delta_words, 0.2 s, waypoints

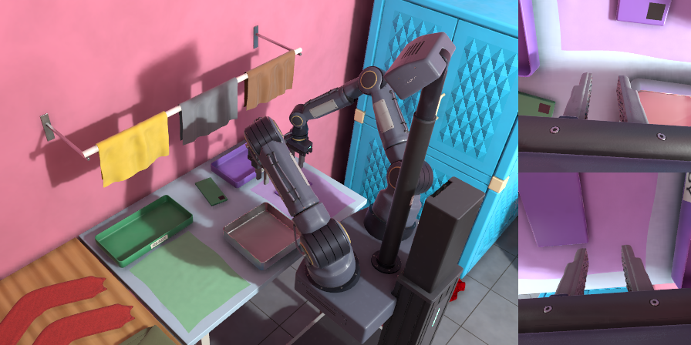R 168 1294 1584, 0 100 -1, -70 0 71, 36. L 34 1249 1436, 0 100 -1, 72 -1 -70, 27. Base. Camera 1351, 1 65 76, 100 -2 0

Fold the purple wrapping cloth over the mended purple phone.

R right 1 down 5 away 17 tipaway 0 close 3 L left 4 down 29 away 21 cw 1 B500500500
